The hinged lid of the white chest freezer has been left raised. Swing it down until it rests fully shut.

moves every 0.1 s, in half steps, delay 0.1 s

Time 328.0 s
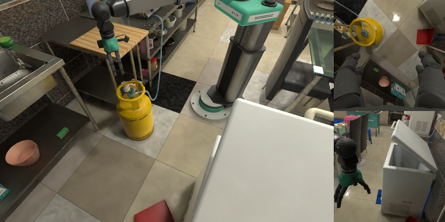C551 R435628429500600500534500406126t518426647i518574647m482574647r482426647e455567444

hold
R500494500
R500482500e500482500
R500466500e500468500
R500452500e500458500
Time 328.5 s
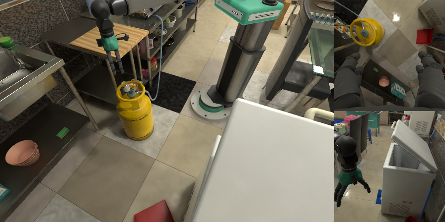C551 R435625429500600500534500406126t518426647i518574647m482574647r482426647e455565444

R500444500e500456500
R500442500e500456500
R500446500e500458500
R500446500e500458500
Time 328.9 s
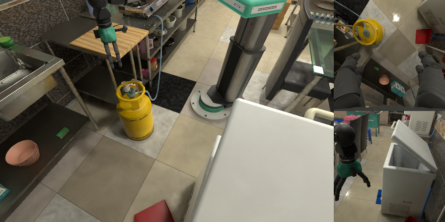C551 R435614429500600500534500406126t518426647i518574647m482574647r482426647e455553444

R500456500e500458500
R500472500e500472500
hold
hold
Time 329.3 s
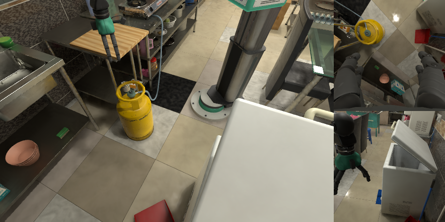C551 R435608429500600500534500406126t518426647i518574647m482574647r482426647e455546444

hold
hold
R513500480495498506500
R528498457490496513500
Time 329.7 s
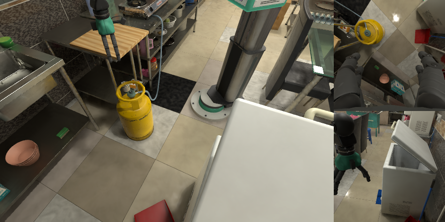C551 R435608429499600499534500406126t518426647i518574647m482574647r482426647e455547444

R546496434486492518500
R554494418483490520500
R557492413483488520500
R560490413485488516500
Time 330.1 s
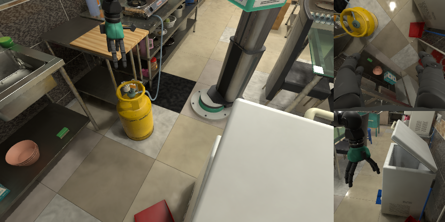C551 R445607413486598488540495409126t518426647i518574647m482574647r482426647e470547438

R560492413488486511500
R560494413492482509500
R560494413493482508500
R561496415495482506500
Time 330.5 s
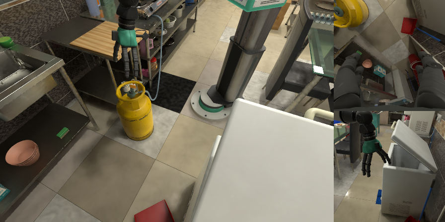C551 R458605393480595478552492415126t518426647i518574647m482574647r482426647e486547426

R564498415498482504500
R564498415498482501500
R564498415498482501500
R564498418500482503500
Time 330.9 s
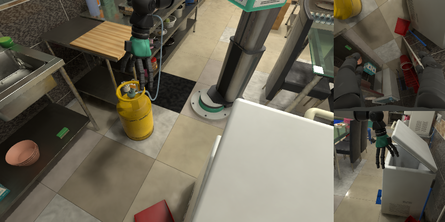C551 R474605372480594474564492424126t518426647i518574647m482574647r482426647e501547408

R565498417500484503500
R565498417498484501500
R567500418498484501500
R567500418498484501500
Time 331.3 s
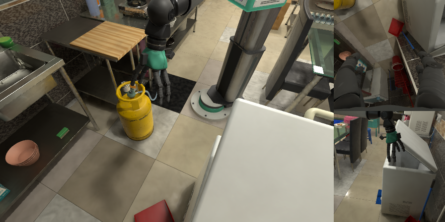C551 R486604355482594471572493431126t518426647i518574647m482574647r482426647e509547396

R568498417498484501500
R569498419498484501500
R571498421498486501500
R569496422498488501500
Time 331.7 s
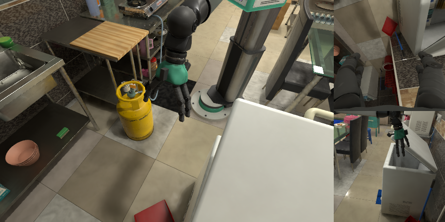C551 R501604337484594469580494441126t518426647i518574647m482574647r482426647e521547381

R572496422497486502500
R574498425497486502500
R578498430497486502500
R583498434498484501500
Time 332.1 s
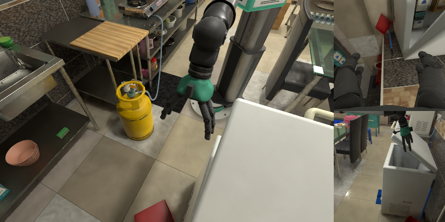C551 R520604318486593465587495450126t518426647i518574647m482574647r482426647e538547363

R585498440500484503500
R587500443500484503500
R592500447500482503500
R594500453500482503500
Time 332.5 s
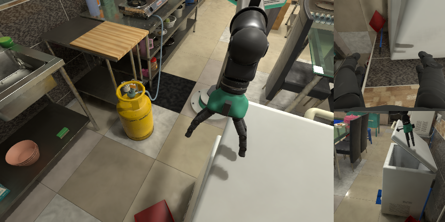C551 R537603306488592464592496460126t518426647i518574647m482574647r482426647e549547354

R596500459501482502500
R597500463501482502500
R592500469501482502500
R581500478501482502500
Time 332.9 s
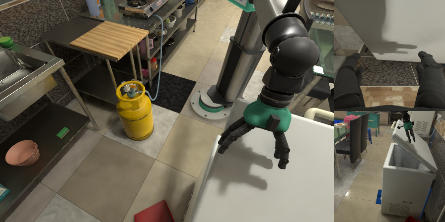C551 R560604296492593463597499475126t518426647i518574647m482574647r482426647e571547344

R565502484501486502500
R544502490503490500500
R524500495
hold
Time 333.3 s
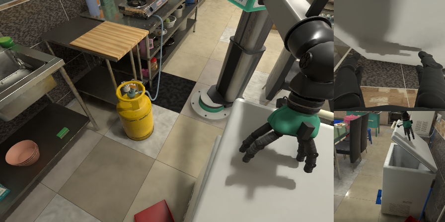C551 R571604294494593464598500483126t518426647i518574647m482574647r482426647e578547341

R500500500500500500500
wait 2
R500504500
R500514500e500514500
R500526500e500526500
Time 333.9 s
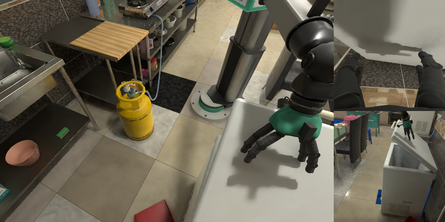C551 R571604294494593464599500483126t518426647i518574647m482574647r482426647e579547340

R500536500e500536500
R500544500e502540499
R500554497e504544495
R499558498i500496502e504544492
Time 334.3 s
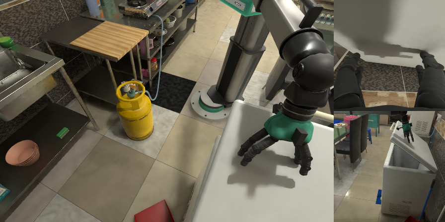C551 R571611294495593464598499483126t518426647i518577645m482574647r482426647e579554341

R499556498i500494502e504544495
R499556498i500493503e505542496
R499554498i500491504e506542498
R499554498i500490504e506542498
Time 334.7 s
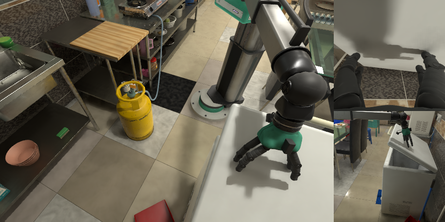C551 R571622294496594465599498483126t518426647i518579644m482574647r482426647e578564340

R499556498i500489504e506544498
R499556498i500488505e506542498
R497556500e506544498
R497554500i500488505e506544501
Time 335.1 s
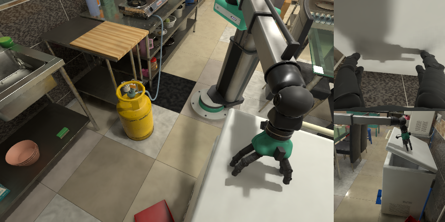C551 R572632294496594465599498483126t518426647i518577645m482574647r482426647e578574340

R496556498i500488504e506542498
R499554498e506542498
R499554498e504544499
R498554501e504542499
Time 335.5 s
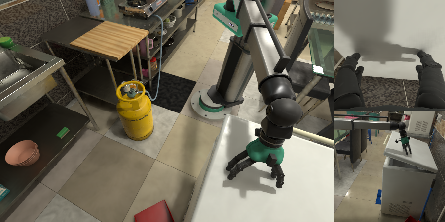C551 R571642294495594465599499483126t518426647i518570648m482574647r482426647e578584340

R500554500i500501500e502542499
R500552500i500507498e503542500
R500550500i500508498e501542502
R500546500i500506498e502542503
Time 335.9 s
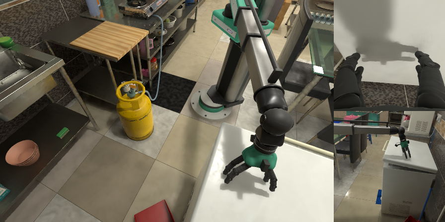C551 R571652294494594465599500483126t518426647i518568649m482574647r482426647e579594340

R500538500e502540506
R500524500e501526504
R500508500e501510502
R500500500
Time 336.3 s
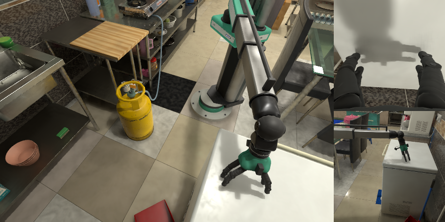C551 R571660294494593464598500483126t518426647i518574647m482574647r482426647e579602341

hold
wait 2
R500496500
R500484500e500484500
R500468500e500468500
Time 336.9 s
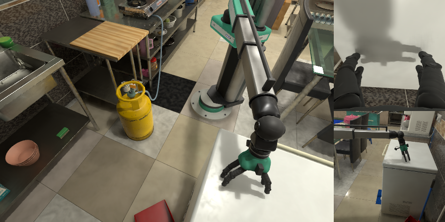C551 R571659294494593464598500483126t518426647i518574647m482574647r482426647e579602341

R500454500e502460503
R500444500e503456508
R500442500e502456509
R500446500e501458504
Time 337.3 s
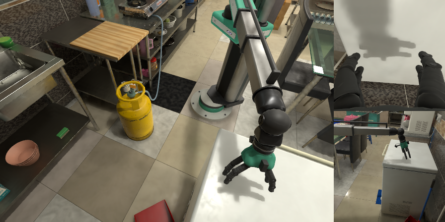C551 R571651294494593463598500483126t518426647i518574647m482574647r482426647e579594341

R500448500e501458502
R500446500e501458502
R500446500e501458502
R500448500e500458500
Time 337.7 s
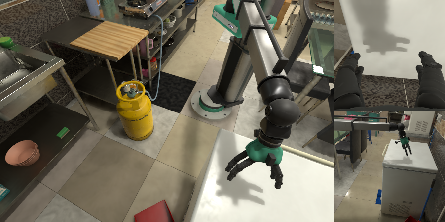C551 R571641294494592462598500483126t518426647i518574647m482574647r482426647e579584341

R500458500e499458496
R500472500e500470493
hold
R500502500
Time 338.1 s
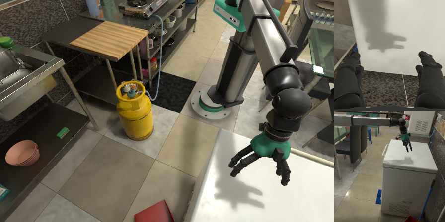C551 R571632294494593464598500483126t518426647i518574647m482574647r482426647e579575340

hold
hold
hold
hold
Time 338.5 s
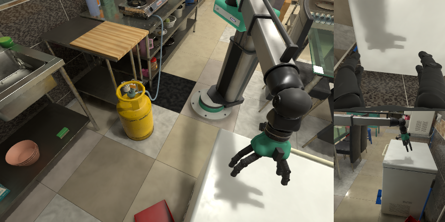C551 R571632294494593464598500483126t518426647i518574647m482574647r482426647e579575341

hold
hold
hold
hold
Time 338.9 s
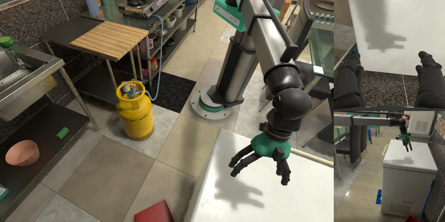C551 R571632294494593464598500483126t518426647i518574647m482574647r482426647e579575341

hold
hold
hold
hold
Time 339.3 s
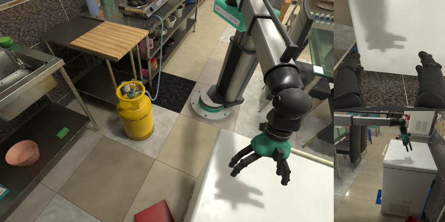C551 R571632294494593464598500483126t518426647i518574647m482574647r482426647e579575341

done
